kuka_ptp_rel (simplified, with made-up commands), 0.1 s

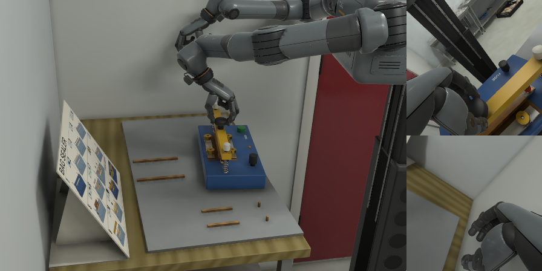R joints 4 70 -7 115 52 -63 31, 560 -401 282, 0 0 -100, 100 -1 0, 34, tips 16 22 124, 26 72 125, 6 72 125, -13 40 67. L joints 79 8 -84 60 115 -95 -122, 465 -76 166, 0 0 -100, 99 -12 1, 32, tips 19 -23 123, 26 -72 125, 6 -71 124, -14 -43 57. Torso joints 851. Base. Camera 591 1430 840, -4 -90 -44, -100 3 3

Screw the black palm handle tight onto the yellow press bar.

R: GRIP(34.2)
L: PTP_REL {A1 0.01, A2 -0.04, A3 0.00, A4 -0.07, A5 0.00, A6 -0.02, A7 -0.02}
L: GRIP(30.6)
L: SET_thumb({thumb_x 3.2, thumb_y 28.1, thumb_z 9.0})
L: SET_index({index_x 1.0, index_y -17.7, index_z 4.1})
L: SET_middle({middle_x 0.0, middle_y -14.2, middle_z 5.1})
